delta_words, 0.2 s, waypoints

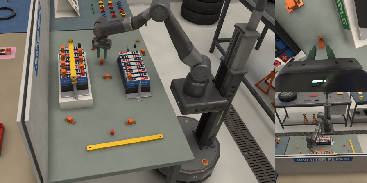R -142 1020 1396, 0 100 0, -98 0 19, 34. Base. Camera 1067, 6 68 73, 100 -8 0

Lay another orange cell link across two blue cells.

R right 1 down 19 near 1 cw 1 B500500500
